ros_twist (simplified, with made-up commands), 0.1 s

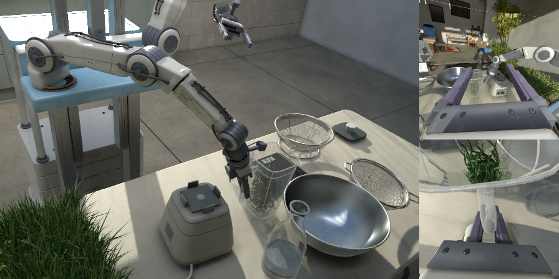R 786 220 139, 6 32 -94, 98 -21 -1, 17. L 451 389 495, 90 -43 -7, -40 -88 25, 80. Camera 1365 -420 890, -64 52 -56, 57 82 11

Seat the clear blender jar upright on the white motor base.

right_twist: {linear: {x: 0.000, y: 0.000, z: 0.100}, angular: {x: 0.00, y: 0.00, z: 0.00}}
right_gripper: {position: 0.000}
left_twist: {linear: {x: 0.000, y: 0.000, z: 0.000}, angular: {x: 0.00, y: 0.00, z: 0.00}}
left_gripper: {position: 0.080}
